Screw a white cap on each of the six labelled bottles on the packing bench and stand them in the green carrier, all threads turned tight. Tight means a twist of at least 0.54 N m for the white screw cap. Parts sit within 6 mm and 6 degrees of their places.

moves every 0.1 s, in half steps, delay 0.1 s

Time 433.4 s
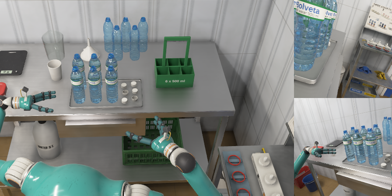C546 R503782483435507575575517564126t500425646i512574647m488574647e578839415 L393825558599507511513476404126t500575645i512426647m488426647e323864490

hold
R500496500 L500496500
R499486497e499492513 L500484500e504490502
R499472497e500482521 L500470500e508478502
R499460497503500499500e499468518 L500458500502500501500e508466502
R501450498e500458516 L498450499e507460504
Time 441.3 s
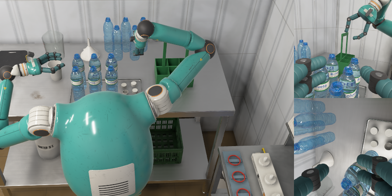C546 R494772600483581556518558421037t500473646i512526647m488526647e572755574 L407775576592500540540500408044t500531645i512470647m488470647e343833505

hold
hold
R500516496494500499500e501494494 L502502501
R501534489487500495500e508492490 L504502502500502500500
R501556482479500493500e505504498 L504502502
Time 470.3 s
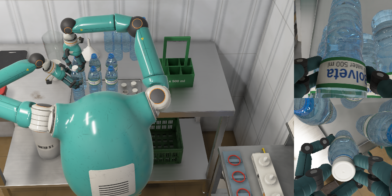C546 R422792583501600501590500457025t500478646i512521647m488520646e496731581 L420812585564572526462500592049t500533645i512466646m488467647e328780519

Rt500523488i500482492m500484493 Lt500458480i500536487m500534488
R500500500500506500500t500535479i500471487m500473488 Lt500459481
R499500502500542500500t500535478i500470485m500473487
R499498502500580500500t500534480i500470486m500473488
R499498502500596500500t500528486i500474489m500478491e496470477
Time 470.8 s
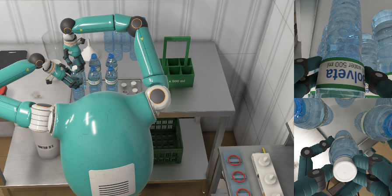C546 R422792583501600500579500438021t500481643i512520646m488518645e496730580 L420812585564572526462500592047t500531644i512467646m488468646e328780519

R499498502500600500500t500525489i500477491m500480493
R500498500500600500500
R500498500502600501500t500525488
R499500502502600501500
R499500502500594500500
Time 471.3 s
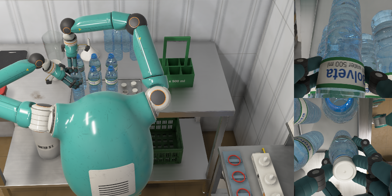C546 R422792583501600501497501400021t500481644i512520646m488518645e495723574 L420812585564572526462500592046t500531644i512467646m488468646e327780519

R500500500500570500500
R500500500500542500500
R500500500500530500500
R500500500500528500500t500530484i500475489m500477490
R500500500500526500500t500533481i500472487m500474488
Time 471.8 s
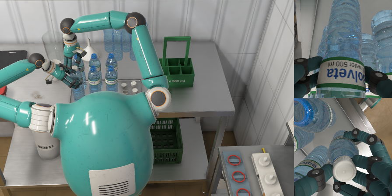C546 R422792584501600501448501415021t500481644i512520646m488518646e494719570 L420812585564572526462500593046t500531644i512467646m488468646e327780519

R500500500500526500500t500536478i500470485m500471485
R499500502500528500500m500471486
R500500500500528500500i500470486
R500500500500522500500
R500500500500516500500
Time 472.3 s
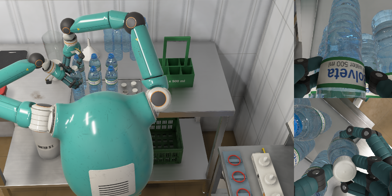C546 R422792584501600501429501429021t500481644i512519646m488518645e493718568 L420812585565572526463500593046t500531644i512468646m488469646e327781520

R500500500500512500500
R500500500500510500500
R500500500500512500500
R500500500502512501500
R500500500502512501500
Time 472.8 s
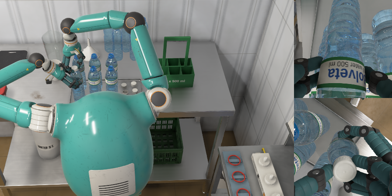C546 R422792584500600500423501436020t500481644i512519646m488518645e493717568 L420812585565572525463500593046t500531644i512468645m488469646e327781520

R499500502500512500500
R499500502500512500500
R500500500500514500500
R500500500500514500500e494492490
R500500500501514498500
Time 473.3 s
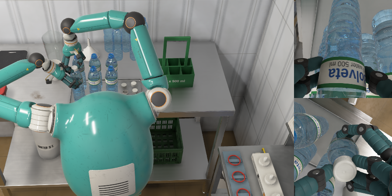C546 R422792584500600501418500443020t500481644i512519646m488518645e493717567 L420812585565572525464500593045t500531644i512468645m488469646e328781520

R500500500500498500500 L500500500500500500500
Rt500535480i500469485m500471485
hold
hold
hold
